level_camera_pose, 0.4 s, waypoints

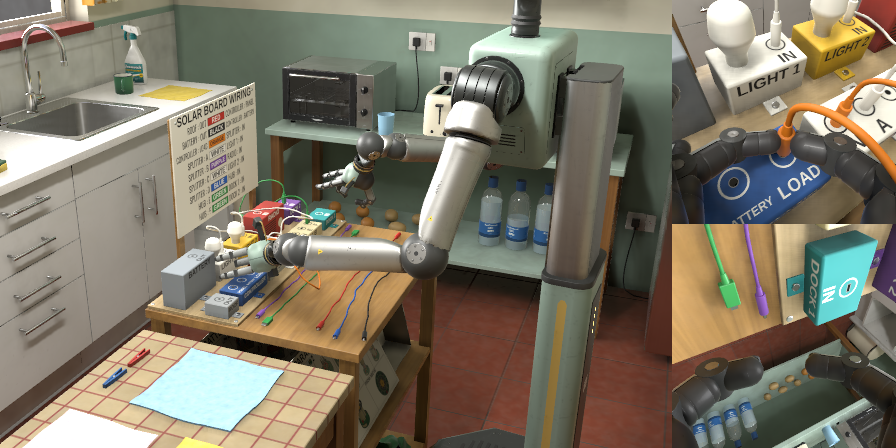R 48 838 2262, -21 85 48, -86 -40 33, 27, tips 0 -23 129, 23 99 133, 0 22 131, -23 103 129. L -215 866 1893, -49 46 74, 84 0 55, 5, tips 0 13 130, 23 -78 145, 0 -10 131, -23 -78 145. Base. Camera 947, 0 37 93, 100 -1 0
R512710816479585548414460533027t500500500i500500500m500500500r500500500 L446717723451546574584500555005t500500500i500500500m500500500r500500500 B500500500

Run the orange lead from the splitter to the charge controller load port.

R512709816479585548414460533027i500504496 L446718724449544574583500556000t500492496m500512493
